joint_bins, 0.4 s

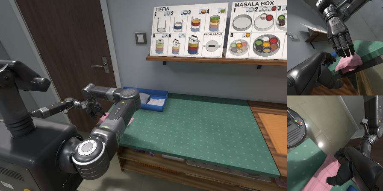R joints 96 5 -95 83 84 -72 -21, 476 70 841, 24 -43 -87, -7 89 -46, 74, tips 15 3 124, 21 92 125, 4 91 125, -13 92 122, -28 93 108. L joints 57 42 -60 65 -31 63 86, 546 146 800, 5 -69 -72, -16 71 -69, 69, tips 15 -5 125, 21 -89 126, 4 -89 126, -12 -89 122, -27 -90 109. Torso joints 218. Base. Camera -176 -488 1509, 79 28 -55, 29 -96 -7

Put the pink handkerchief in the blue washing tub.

113 104 129 104 112 115 123 211 128 128 128 128 128 128 128 128 128 128 128 128 128 129 128 126 115 127 119 127 127 121 201 128 128 128 128 128 128 128 128 128 128 128 128 127 127 127 128 128 128 128
